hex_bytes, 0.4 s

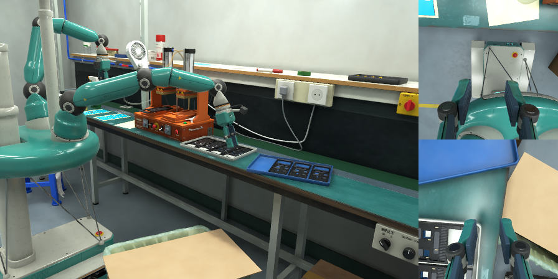R 110 389 1316, 30 94 -19, -53 0 -85, 26. L -574 239 1857, 0 100 0, 74 0 -67, 40. Camera 1218, 1 28 96, 100 -4 0

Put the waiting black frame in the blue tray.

C0D9BD9C48B9BD06B8B96800800800800800800968
